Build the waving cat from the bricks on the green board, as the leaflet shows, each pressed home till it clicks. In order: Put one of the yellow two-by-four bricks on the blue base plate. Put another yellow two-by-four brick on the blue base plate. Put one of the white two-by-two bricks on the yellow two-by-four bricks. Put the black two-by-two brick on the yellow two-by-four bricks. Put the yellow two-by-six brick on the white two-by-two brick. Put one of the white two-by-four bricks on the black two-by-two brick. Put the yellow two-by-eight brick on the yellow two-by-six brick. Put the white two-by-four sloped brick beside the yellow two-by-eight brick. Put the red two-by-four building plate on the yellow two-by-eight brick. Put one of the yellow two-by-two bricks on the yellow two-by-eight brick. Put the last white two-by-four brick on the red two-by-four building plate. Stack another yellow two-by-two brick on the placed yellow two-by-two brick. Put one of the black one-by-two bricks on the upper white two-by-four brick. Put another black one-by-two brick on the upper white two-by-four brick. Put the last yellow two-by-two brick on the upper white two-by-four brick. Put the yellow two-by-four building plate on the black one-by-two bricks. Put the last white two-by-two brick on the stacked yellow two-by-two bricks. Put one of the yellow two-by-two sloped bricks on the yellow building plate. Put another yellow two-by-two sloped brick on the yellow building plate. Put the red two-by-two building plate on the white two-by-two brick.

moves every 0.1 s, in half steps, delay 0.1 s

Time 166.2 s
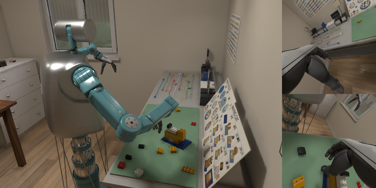C523 R517665514499600499459501591029t515525624i524569626m506569625e484619444 L430626674500600500410500457096t515512623i521394624m504394625e338594653

R500500500
hold
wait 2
R495502506502498501500
R487506514504498500500e491516505
R476510522506498501500e483528507
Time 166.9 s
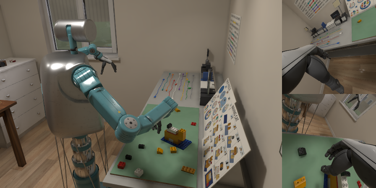C523 R517665515499600499460500591029t515525624i524569626m506569625e483618442 L430626674500600500410500457096t515512623i521394624m504394625e338593653

R466512528510500503500e473540509
R458512531514502503500e462548510
R452512530515506501500e446554510
R449512527517510502500e434558512
R449514518516516503500e421560513
